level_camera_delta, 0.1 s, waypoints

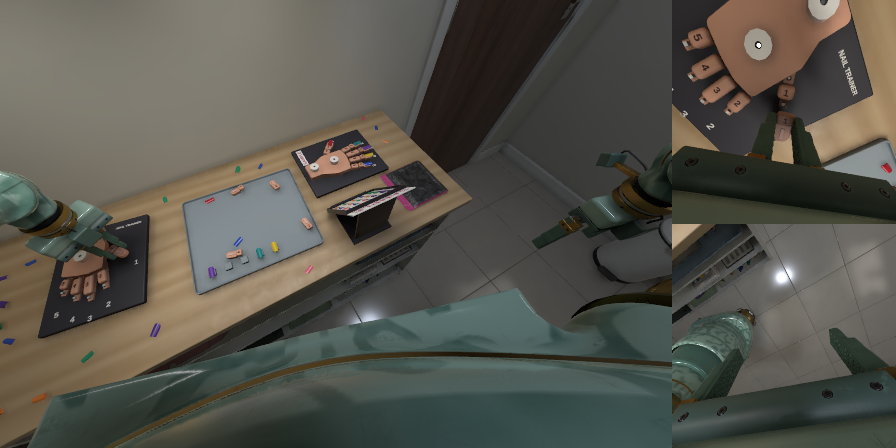R 477 415 206, 0 100 0, 98 0 21, 110. L -525 491 209, 0 100 0, 37 0 93, 20. Base. Camera 548, 0 87 49, 100 0 0

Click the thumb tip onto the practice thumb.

R500500500 L497502499500499501480 B500500500
